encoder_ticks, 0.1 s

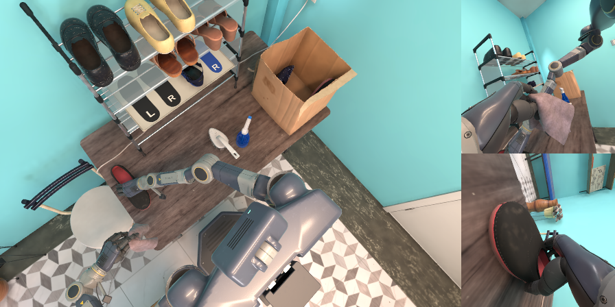R joints -26 69 -142 23 28 4 50, 616 184 26, 61 -2 -79, 3 100 0, 80, tips 15 3 125, 20 103 125, 4 94 125, -13 92 122, -28 94 108. L joints 93 80 -110 83 -11 86 88, 343 289 295, -6 -78 -62, -36 60 -71, 0, tips 18 -66 116, 21 -82 126, 5 -39 121, -12 -57 120, -27 -61 109. Torso joints 620. Base. Camera 120 69 1467, 18 -24 -95, -69 -72 5
1752,2830,437,2307,2361,2095,2613,80,15,3,125,20,103,125,4,94,125,-13,92,122,-28,94,108,3111,2957,797,2997,1922,3023,3050,0,18,-66,116,21,-82,126,5,-39,121,-12,-57,120,-27,-61,109,620,0,0,2048

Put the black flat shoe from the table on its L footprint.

1756,2832,445,2313,2357,2092,2606,65,18,52,114,20,78,129,4,76,123,-12,89,122,-28,94,108,3111,2958,797,2997,1922,3022,3051,0,17,-64,117,21,-80,126,5,-40,122,-12,-58,121,-27,-61,109,620,0,0,2048
